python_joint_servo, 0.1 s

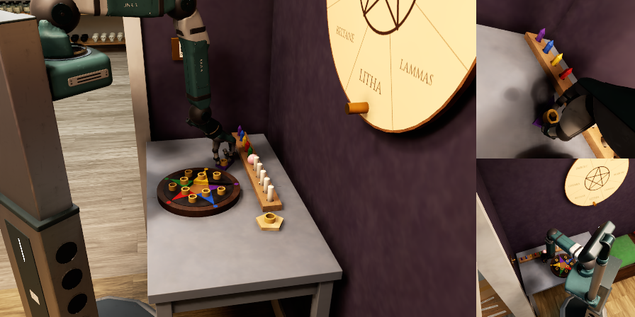R joints 15 84 92 -31 1, 548 -111 28, -5 2 -100, 96 -26 -5, 17, tips 15 24 124, 15 70 126, 6 44 74. Torso joints 895. Base. Camera -519 -1061 782, 68 57 -46, 64 -77 1
arm.servo_j([0.256, 1.474, 1.613, -0.538, 0.016])
arm.gripper.move(0.017)
arm.move_thumb(0.015, 0.024, 0.124)
arm.move_index(0.015, 0.070, 0.126)
arm.move_middle(0.006, 0.044, 0.074)
torso.move(0.895)
base.move(0.000, 0.000, 0.000)

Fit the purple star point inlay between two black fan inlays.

arm.servo_j([0.256, 1.476, 1.612, -0.539, 0.016])
arm.gripper.move(0.012)
arm.move_thumb(0.015, 0.028, 0.124)
arm.move_index(0.015, 0.065, 0.126)
